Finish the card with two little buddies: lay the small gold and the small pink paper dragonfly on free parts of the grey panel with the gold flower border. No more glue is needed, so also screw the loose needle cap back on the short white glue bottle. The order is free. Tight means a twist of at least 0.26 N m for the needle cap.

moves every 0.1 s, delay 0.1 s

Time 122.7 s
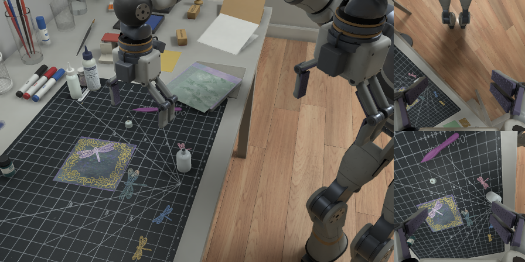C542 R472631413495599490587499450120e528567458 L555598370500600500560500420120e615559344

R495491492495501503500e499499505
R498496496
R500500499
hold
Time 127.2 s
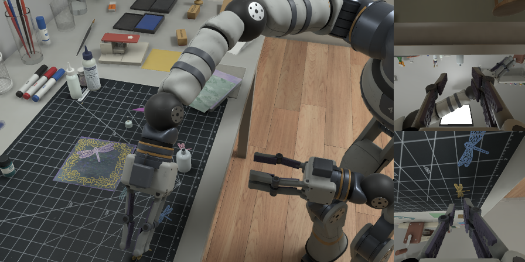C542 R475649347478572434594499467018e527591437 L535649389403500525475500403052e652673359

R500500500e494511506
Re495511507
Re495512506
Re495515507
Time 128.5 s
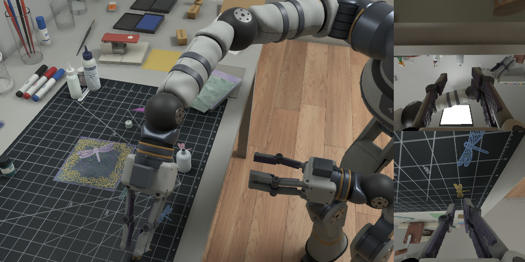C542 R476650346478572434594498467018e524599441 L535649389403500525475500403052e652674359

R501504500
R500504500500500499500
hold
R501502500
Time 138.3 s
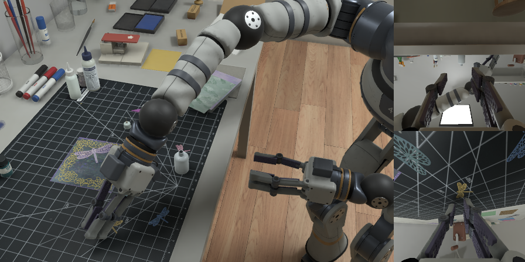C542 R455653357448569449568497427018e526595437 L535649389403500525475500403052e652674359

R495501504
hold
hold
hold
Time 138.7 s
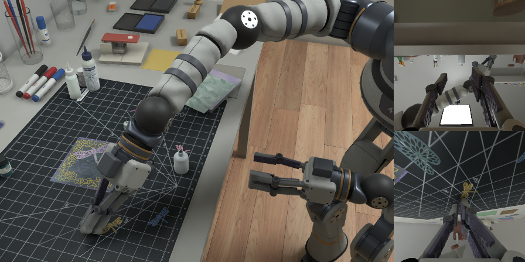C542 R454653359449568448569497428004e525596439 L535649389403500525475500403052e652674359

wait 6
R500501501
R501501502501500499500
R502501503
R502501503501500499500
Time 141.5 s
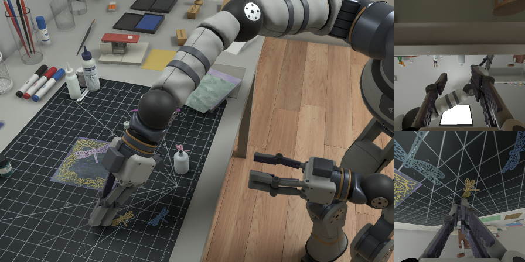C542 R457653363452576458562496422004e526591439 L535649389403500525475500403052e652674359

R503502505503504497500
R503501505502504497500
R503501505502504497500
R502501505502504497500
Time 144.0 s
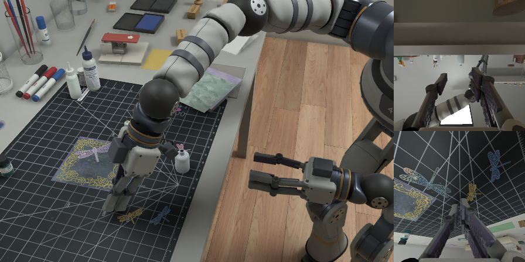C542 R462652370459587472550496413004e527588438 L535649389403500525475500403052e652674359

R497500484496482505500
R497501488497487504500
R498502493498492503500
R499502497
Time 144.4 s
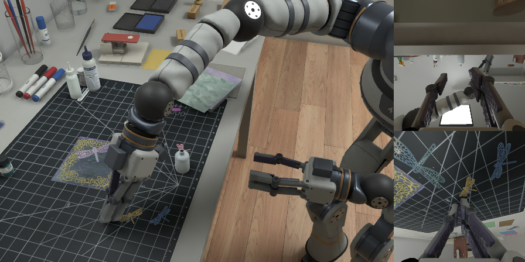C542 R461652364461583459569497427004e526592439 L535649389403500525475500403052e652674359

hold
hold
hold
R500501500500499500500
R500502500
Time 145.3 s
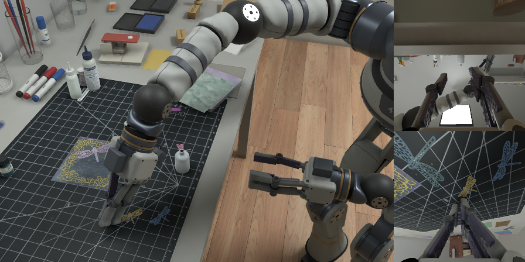C542 R461653363462582457572497430004e525593439 L535649389403500525475500403052e652674359

R504502504
R504502504502500498500
R504502505502500497500
R504502504503500497500
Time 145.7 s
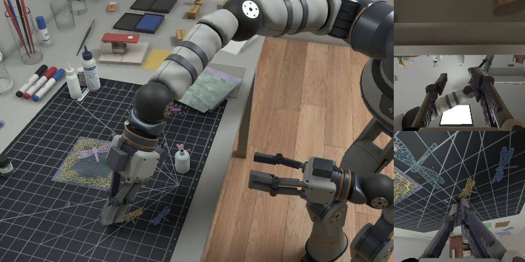C542 R462653364463583458572496430004e525592440 L535649389403500525475500403052e652674359

R504502505503500498500
R504502504502500498500
R504502504502500498500
R504502505503500497500
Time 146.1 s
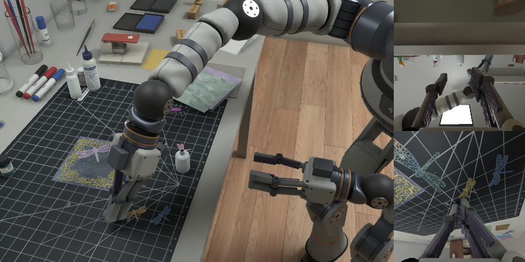C542 R463653366465585460571496430004e525591441 L535649389403500525475500403052e652674359

R504502505
R503502504502501498500
R504502505502501498500
R504502504503500497500
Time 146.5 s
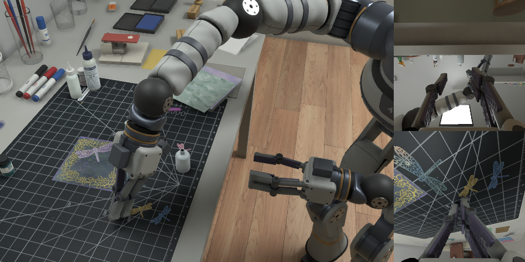C542 R465653367467587463571496430004e525591441 L535649389403500525475500403052e652674359

R504502505503500497500
R504502504
R504501505502500498500
R503502505503500498500
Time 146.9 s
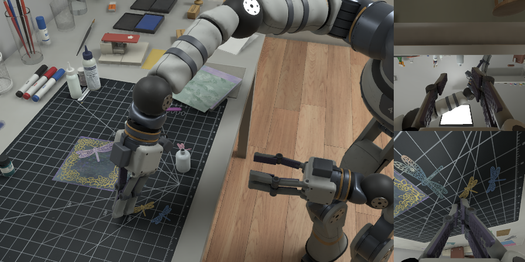C542 R466653369470589465570496429004e525590441 L535649389403500525475500403052e652674359

R503501504503500498500
R504501504502500498500
R504502504502500498500
R503501504502500497500
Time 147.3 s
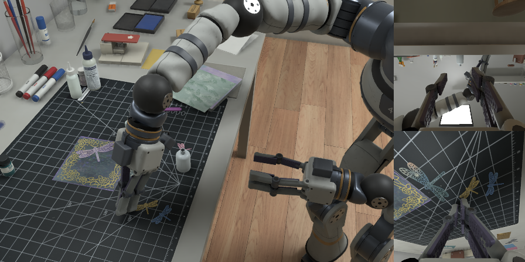C542 R468653371473591468570496429004e525589441 L535649389403500525475500403052e652674359

R503501503
R501501502501500499500
hold
R500501500
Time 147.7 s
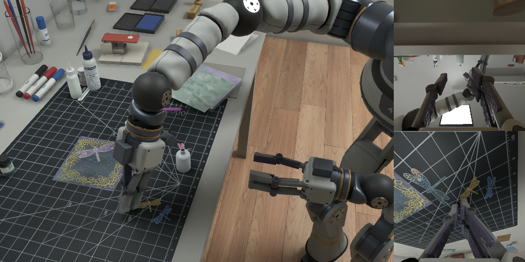C542 R469653372475592470570496429004e525590441 L535649389403500525475500403052e652674359

hold
R501501501501501500500
R502501501501503499500
R504501502502504498500
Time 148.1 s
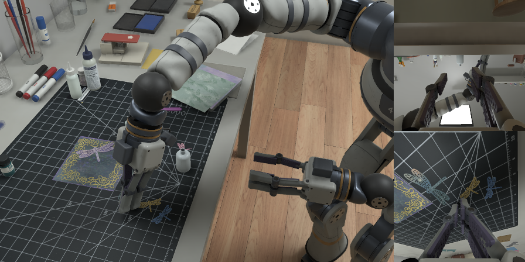C542 R469653372475592471569496428004e525589441 L535649389403500525475500403052e652674359

R505501503502504497500
R504502503502504497500
R504501502502503498500
R504501503502502498500
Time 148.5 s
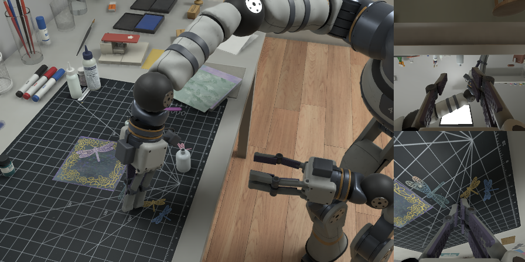C542 R470654373476594475565496424004e526589439 L535649389403500525475500403052e652674359

R505501503502501498500
R504501503502501498500
R504502503502501498500
R504501504502500498500
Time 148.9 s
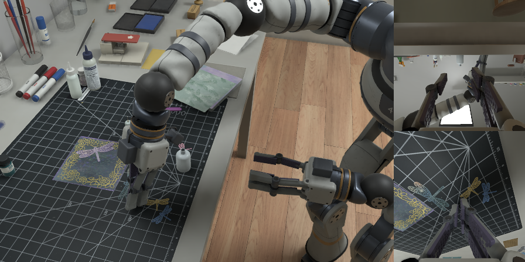C542 R472654374478595478563496423004e526588439 L535649389403500525475500403052e652674359

R504501504502500498500
R504501504502501498500
R504501503502501498500
R503501504501503498500
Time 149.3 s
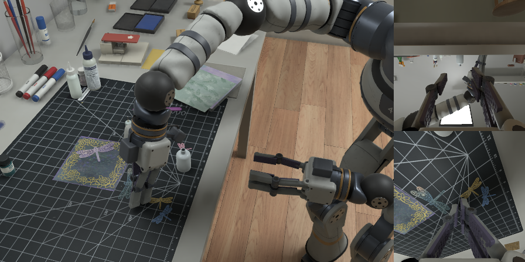C542 R474654376481596480563496422004e526588439 L535649389403500525475500403052e652674359

R502501504501507498500
R503501506501510498500
R504501506501511499500
R503501506500512500500
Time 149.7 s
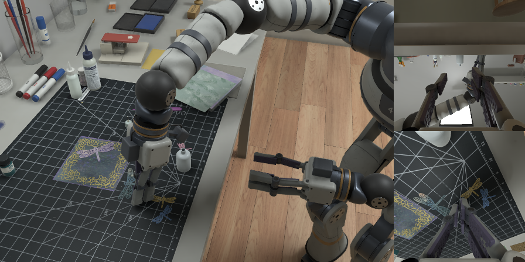C542 R475654377482597483555496417004e527587439 L535649389403500525475500403052e652674359

R503501505500512500500
R504501505500512500500
R504501505500512500500
R504501505500512500500
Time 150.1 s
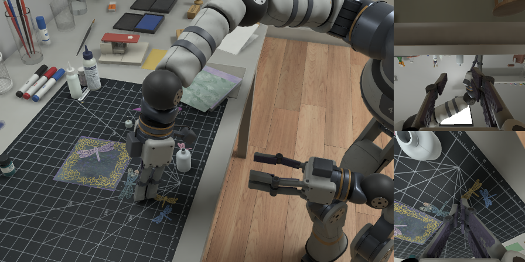C542 R477654380479597487538496408004e527582441 L535649389403500525475500403052e652674359

R504501504500512500500
R503501503500509500500
R501501502500505500500
hold
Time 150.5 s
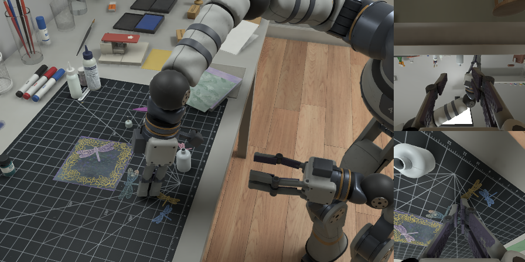C542 R478654382477597490524496403004e528580441 L535649389403500525475500403052e652674359

hold
R500497499500500500500
R501495499500501500500
R501495498500507500500
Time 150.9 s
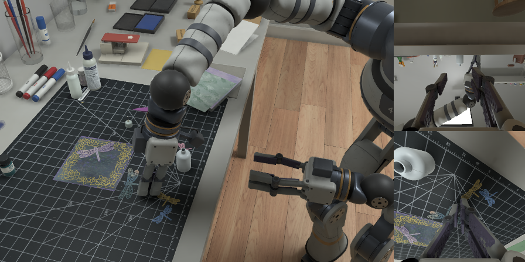C542 R478654382477597490523496403004e528580441 L535649389403500525475500403052e652674359

R502498497500513501500
R503500496500516502500
R503500496500518502500
R503500496500519502500
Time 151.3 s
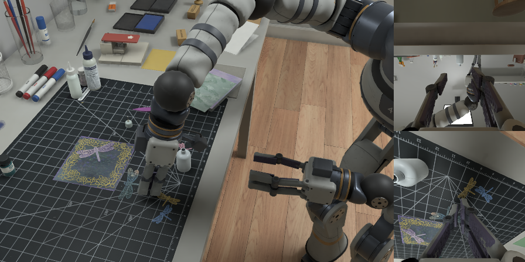C542 R479653380474596495504496400004e531579436 L535649389403500525475500403052e652674359

R503501496501519501500
R504501496501518501500
R504501496500517502500
R502502497500513502500
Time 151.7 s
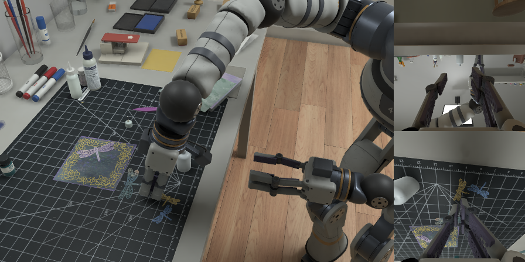C542 R480653379472596502480496402004e534580432 L535649389403500525475500403052e652674359

R501503498500507501500
hold
hold
hold
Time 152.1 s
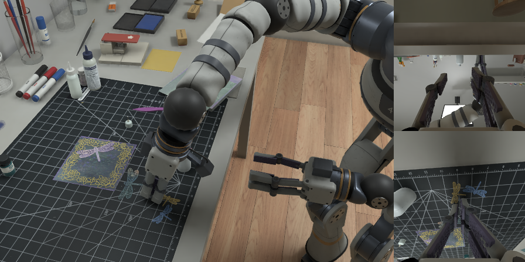C542 R481653378471595506468496405004e536582429 L535649389403500525475500403052e652674359

R500501500
R500503500500500499500
R500503500
R500503500
R501503501
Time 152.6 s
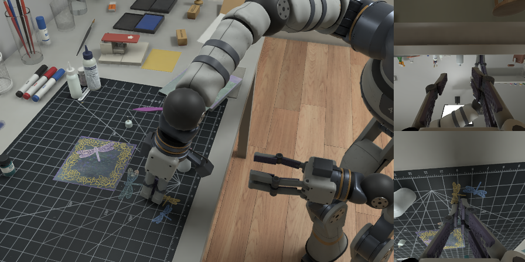C542 R481654378471596505468496405004e535583429 L535649389403500525475500403052e652674359

R503502502
R505502502
R505502503
R505501503
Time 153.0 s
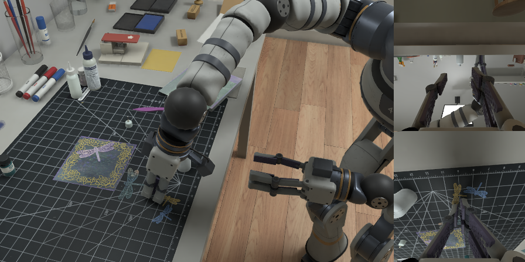C542 R482654378471596505468495405004e535581429 L535649389403500525475500403052e652674359

R505501504
R504501505
R504502505
R503501505501499500500
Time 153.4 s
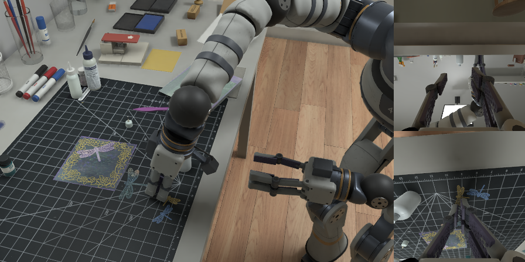C542 R483654380471596505468496405004e536578431 L535649389403500525475500403052e652674359

R503501505
R502501505
R502501505500499500500
R502501505
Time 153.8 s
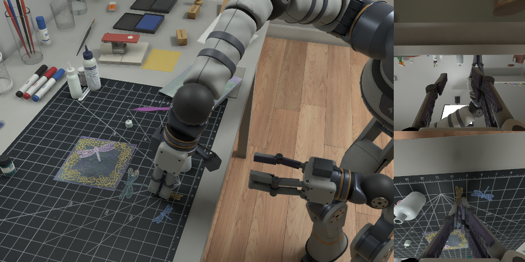C542 R485654382471596505469496405005e536575433 L535649389403500525475500403052e652674359

R503501505500499500500
R503501504501498500500
R503501504501498500500
R503501503500497499500
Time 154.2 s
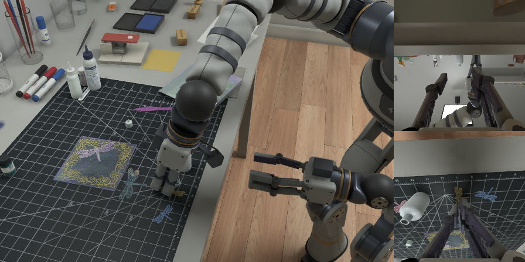C542 R486654383471595505471496404004e536573434 L535649389403500525475500403052e652674359

R504501502500497500500
R505501501500497500500
R505501501
R505501501
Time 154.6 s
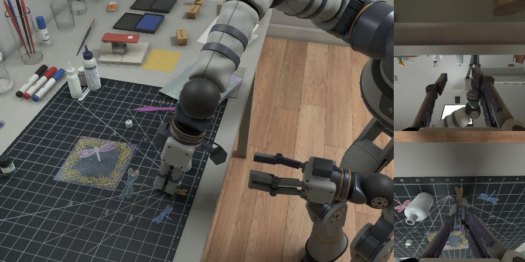C542 R487654384471595504475496403004e536571435 L535649389403500525475500403052e652674359

R505501501
R505501500501499500500
R505501500
R505501500
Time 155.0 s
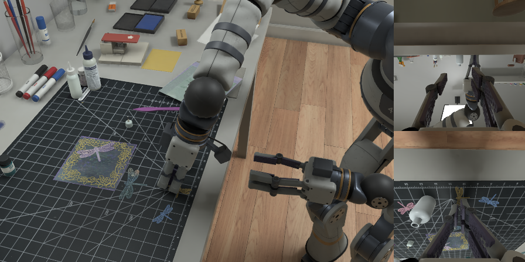C542 R489654385471596503476496403004e537570436 L535649389403500525475500403052e652674359

R505501501
R505501500500499499500
R506501500
hold
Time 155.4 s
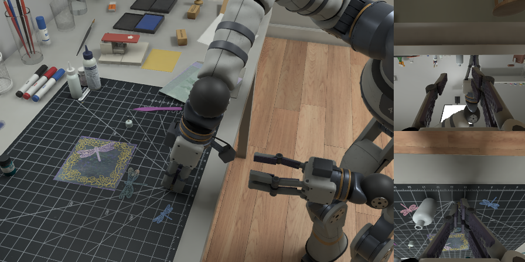C542 R491653385471596503476496403004e537569436 L535649389403500525475500403052e652674359

R503501500
hold
R500501500
hold
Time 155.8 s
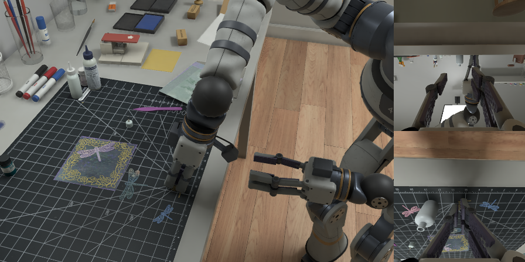C542 R492654385471596503477496403004e538568436 L535649389403500525475500403052e652674359

R500498500
R500496500
R496495500500498501500
R489497501500495501500
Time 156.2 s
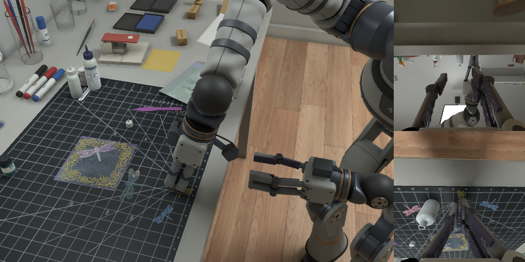C542 R492652385471596503478496403004e538567437 L535649389403500525475500403052e652674359

R482499502500492500500
R479501502500491500500
R482502501500492500500
R488504501500495500500
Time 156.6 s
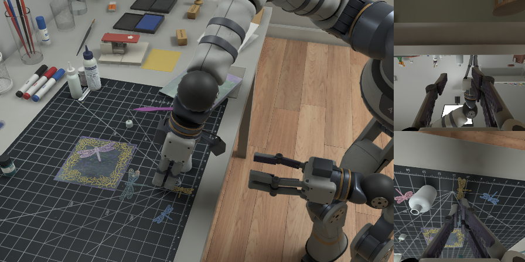C542 R485652386471596500488497401004e535570438 L535649389403500525475500403052e652674359

R494503500
R498502500500499501500
hold
R500500500
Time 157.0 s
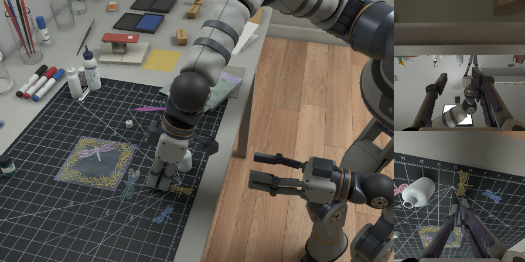C542 R483654386471596499491497400004e533572439 L535649389403500525475500403052e652674359

hold
hold
R500502500499500500500
R500504500
hold
